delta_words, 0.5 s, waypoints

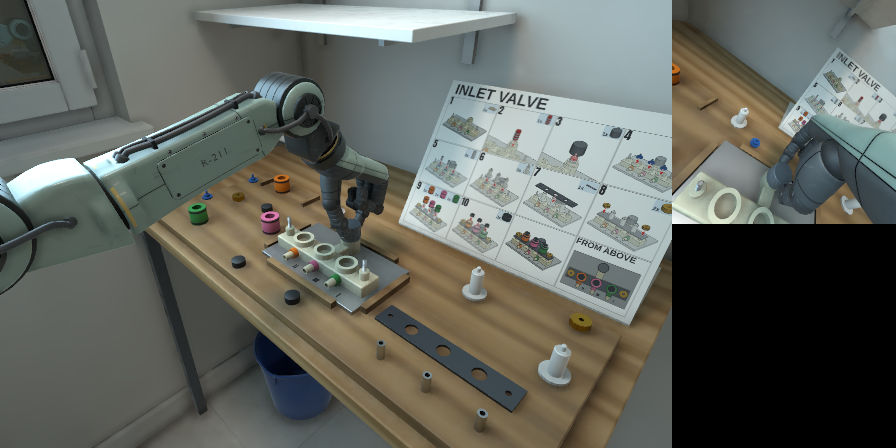R 17 366 608, -1 100 0, 75 0 66, 12, tips 8 35 147, 23 79 149, 8 54 76, -14 51 68. Base. Camera 448, -1 52 86, 100 2 0

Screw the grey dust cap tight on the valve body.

R right 1 down 1 near 1 cw 5 close 12t512516497i501486496m500499501r500500500
